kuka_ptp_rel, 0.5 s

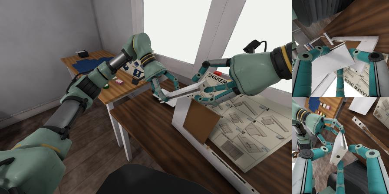R joints 114 47 -74 127 -100 76 8, 416 -59 368, 38 61 -69, -35 -60 -72, 47, tips 0 -32 146, 27 16 147, -27 16 147. L joints 84 26 -55 82 -102 122 84, 476 40 273, -36 -61 -71, 36 61 -71, 55, tips 0 32 145, 33 -19 146, -32 -19 146. Torso joints 281. Base. Head 16 38. Camera 109 24 549, 75 22 -62, 28 -96 0

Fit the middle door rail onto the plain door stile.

R: PTP_REL {A1 -0.17, A2 -0.07, A3 -0.06, A4 -0.05, A5 -0.09, A6 -0.13, A7 -0.12}
R: GRIP(44.8)
R: SET_thumb({thumb_x 0.0, thumb_y 1.5, thumb_z 0.1})
R: SET_index({index_x -2.0, index_y -0.9, index_z 0.0})
R: SET_middle({middle_x 2.4, middle_y -1.4, middle_z 0.0})
L: GRIP(40.0)
L: SET_thumb({thumb_x 0.0, thumb_y 1.0, thumb_z 1.0})
L: SET_middle({middle_x 0.3, middle_y -1.2, middle_z 0.0})
